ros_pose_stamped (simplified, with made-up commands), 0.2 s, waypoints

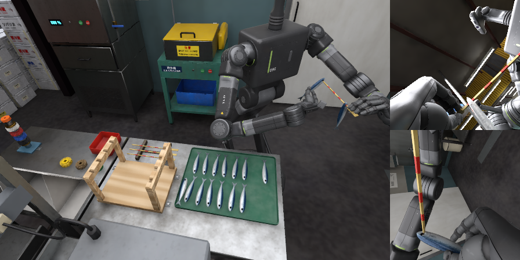R 242 50 274, -75 61 28, 29 67 -69, 8, tips 16 30 124, 16 61 126, 6 45 63, -10 43 56, -22 42 51. L 456 18 327, -37 -91 -17, 27 7 -96, 0, tips 15 -43 124, 21 -56 126, 5 -54 125, -12 -52 121, -27 -51 110. Base. Camera 834 -751 876, -69 26 -68, 41 91 -7
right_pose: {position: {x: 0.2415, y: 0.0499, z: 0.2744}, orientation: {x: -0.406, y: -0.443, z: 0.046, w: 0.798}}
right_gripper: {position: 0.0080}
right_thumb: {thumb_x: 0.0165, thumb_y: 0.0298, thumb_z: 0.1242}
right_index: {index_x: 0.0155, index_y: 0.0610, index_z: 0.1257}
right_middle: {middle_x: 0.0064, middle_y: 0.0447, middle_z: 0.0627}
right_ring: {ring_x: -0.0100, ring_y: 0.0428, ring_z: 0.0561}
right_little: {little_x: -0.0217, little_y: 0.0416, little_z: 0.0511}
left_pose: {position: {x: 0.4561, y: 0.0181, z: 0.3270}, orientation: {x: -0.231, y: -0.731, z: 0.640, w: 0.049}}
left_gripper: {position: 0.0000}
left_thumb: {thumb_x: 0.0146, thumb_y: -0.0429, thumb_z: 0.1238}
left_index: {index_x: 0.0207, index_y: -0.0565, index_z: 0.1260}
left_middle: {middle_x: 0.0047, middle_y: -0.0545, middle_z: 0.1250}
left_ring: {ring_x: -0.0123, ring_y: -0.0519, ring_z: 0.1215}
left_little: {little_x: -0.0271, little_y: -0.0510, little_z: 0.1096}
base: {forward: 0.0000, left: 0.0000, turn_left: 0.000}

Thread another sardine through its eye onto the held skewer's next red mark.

right_pose: {position: {x: 0.2391, y: 0.0511, z: 0.2743}, orientation: {x: -0.406, y: -0.439, z: 0.048, w: 0.800}}
right_gripper: {position: 0.0000}
right_thumb: {thumb_x: 0.0167, thumb_y: 0.0408, thumb_z: 0.1220}
right_index: {index_x: 0.0175, index_y: 0.0505, index_z: 0.1225}
right_middle: {middle_x: 0.0064, middle_y: 0.0445, middle_z: 0.0633}
right_ring: {ring_x: -0.0101, ring_y: 0.0431, ring_z: 0.0558}
right_little: {little_x: -0.0211, little_y: 0.0406, little_z: 0.0518}
left_pose: {position: {x: 0.4560, y: 0.0179, z: 0.3271}, orientation: {x: -0.228, y: -0.733, z: 0.639, w: 0.053}}
left_thumb: {thumb_x: 0.0086, thumb_y: -0.0659, thumb_z: 0.1119}
left_index: {index_x: 0.0199, index_y: -0.0394, index_z: 0.1187}
left_middle: {middle_x: 0.0047, middle_y: -0.0475, middle_z: 0.1210}
left_ring: {ring_x: -0.0115, ring_y: -0.0490, ring_z: 0.1203}
left_little: {little_x: -0.0275, little_y: -0.0519, little_z: 0.1095}
base: {forward: 0.0000, left: 0.0002, turn_left: 0.000}
